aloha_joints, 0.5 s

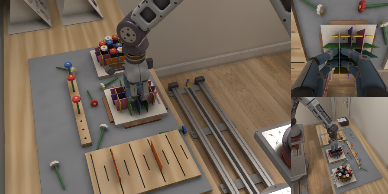R joints 43 34 108 0 38 46, 659 -367 78, 0 -1 -100, 2 -100 1, 6, tips 18 -11 146, 18 11 146, -18 11 147, -18 -11 146. Torso joints 438. Base. Camera 862 333 777, -23 -68 -70, -95 32 0
[0.753, 0.586, 1.884, -0.008, 0.663, 0.807, 0.05, 0.018, -0.011, 0.146, 0.018, 0.011, 0.146, -0.018, 0.011, 0.147, -0.018, -0.011, 0.146, 0.438, 0.000, 0.000, 0.000]

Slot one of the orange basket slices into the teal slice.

[0.749, 0.565, 1.889, -0.008, 0.680, 0.811, 0.10, 0.018, -0.014, 0.146, 0.018, 0.015, 0.146, -0.018, 0.014, 0.146, -0.018, -0.015, 0.146, 0.438, 0.000, 0.000, 0.000]
